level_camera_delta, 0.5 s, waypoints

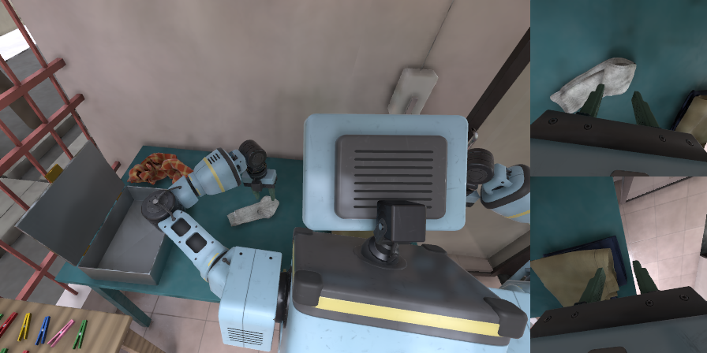R 538 666 464, 0 100 0, 99 0 -13, 49. L 13 762 599, 21 98 -4, 94 -21 -25, 49. Base. Camera 1569, 1 74 68, 100 -2 0

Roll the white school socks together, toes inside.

R500500500 L527518498509514530503 B500500500
